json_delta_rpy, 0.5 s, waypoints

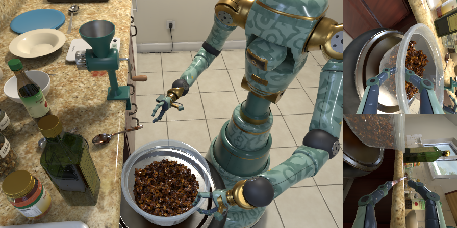R 370 -220 905, 99 13 -5, 5 1 100, 23, tips 0 -17 97, 0 17 97. L 528 81 907, 45 -63 -63, -10 -74 67, 2, tips 0 5 96, 0 -7 96. Camera 793 210 1573, -52 -43 -73, -65 76 1

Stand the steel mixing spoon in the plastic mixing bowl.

{"right": {"position": {"x": 23.5, "y": -15.9, "z": -26.8}, "rotation": {"roll": -0.1, "pitch": -0.5, "yaw": 4.2}, "grip": 0.28, "index": {"index_x": 0.0, "index_y": 0.5, "index_z": 0.0}}, "left": {"position": {"x": -0.2, "y": 0.0, "z": 0.7}, "rotation": {"roll": -0.2, "pitch": 0.0, "yaw": -0.1}, "grip": 0.00, "thumb": {"thumb_x": 0.0, "thumb_y": -10.3, "thumb_z": -5.8}, "index": {"index_x": 0.0, "index_y": 18.9, "index_z": -11.0}}}
